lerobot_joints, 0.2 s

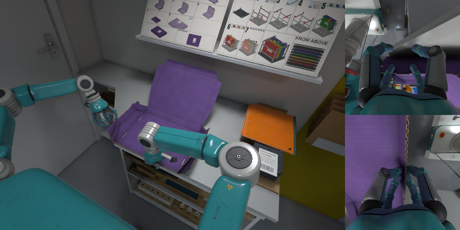R joints 110 31 -89 101 93 -74 -43, 436 -7 26, 17 1 -99, -70 70 -11, 8, tips 0 -10 123, 12 0 124, 0 11 124, -11 0 124. L joints 78 78 -66 93 118 -76 -105, 503 311 54, -1 -43 -90, 70 64 -32, 57, tips 0 35 123, 34 0 123, 0 -35 123, -35 0 123. Torso joints 272. Base. Camera 78 -230 678, 68 31 -67, 46 -89 6
{"right_j1.pos": 109.8, "right_j2.pos": 31.0, "right_j3.pos": -89.2, "right_j4.pos": 101.5, "right_j5.pos": 93.3, "right_j6.pos": -73.9, "right_j7.pos": -42.8, "right_grip.pos": 6, "right_thumb_x.pos": 0.0, "right_thumb_y.pos": -10.2, "right_thumb_z.pos": 123.4, "right_index_x.pos": 12.0, "right_index_y.pos": 0.0, "right_index_z.pos": 123.7, "right_middle_x.pos": 0.0, "right_middle_y.pos": 11.3, "right_middle_z.pos": 124.3, "right_ring_x.pos": -11.0, "right_ring_y.pos": 0.0, "right_ring_z.pos": 123.9, "left_j1.pos": 77.9, "left_j2.pos": 77.9, "left_j3.pos": -65.9, "left_j4.pos": 92.8, "left_j5.pos": 118.2, "left_j6.pos": -76.1, "left_j7.pos": -105.2, "left_grip.pos": 45, "left_thumb_x.pos": 0.0, "left_thumb_y.pos": 34.9, "left_thumb_z.pos": 122.8, "left_index_x.pos": 34.4, "left_index_y.pos": 0.0, "left_index_z.pos": 123.1, "left_middle_x.pos": 0.0, "left_middle_y.pos": -35.2, "left_middle_z.pos": 123.0, "left_ring_x.pos": -34.8, "left_ring_y.pos": 0.0, "left_ring_z.pos": 123.1, "t1.pos": 271.8, "forward.pos": 0.0, "left.pos": 0.0, "turn_left.pos": 0.0}

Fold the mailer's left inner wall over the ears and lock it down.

{"right_j1.pos": 109.6, "right_j2.pos": 30.8, "right_j3.pos": -89.1, "right_j4.pos": 100.7, "right_j5.pos": 94.0, "right_j6.pos": -74.2, "right_j7.pos": -43.6, "right_grip.pos": 0, "right_thumb_x.pos": 0.0, "right_thumb_y.pos": -6.3, "right_thumb_z.pos": 123.3, "right_index_x.pos": 7.4, "right_index_y.pos": 0.0, "right_index_z.pos": 123.1, "right_middle_x.pos": 0.0, "right_middle_y.pos": 8.8, "right_middle_z.pos": 122.8, "right_ring_x.pos": -6.6, "right_ring_y.pos": 0.0, "right_ring_z.pos": 122.8, "left_j1.pos": 77.8, "left_j2.pos": 78.0, "left_j3.pos": -65.9, "left_j4.pos": 92.9, "left_j5.pos": 118.2, "left_j6.pos": -76.0, "left_j7.pos": -105.1, "left_grip.pos": 45, "left_thumb_x.pos": 0.0, "left_thumb_y.pos": 35.0, "left_thumb_z.pos": 122.8, "left_index_x.pos": 34.5, "left_index_y.pos": 0.0, "left_index_z.pos": 123.1, "left_middle_x.pos": 0.0, "left_middle_y.pos": -34.8, "left_middle_z.pos": 122.9, "left_ring_x.pos": -35.1, "left_ring_y.pos": 0.0, "left_ring_z.pos": 123.0, "t1.pos": 271.8, "forward.pos": 0.2, "left.pos": 0.0, "turn_left.pos": 0.0}
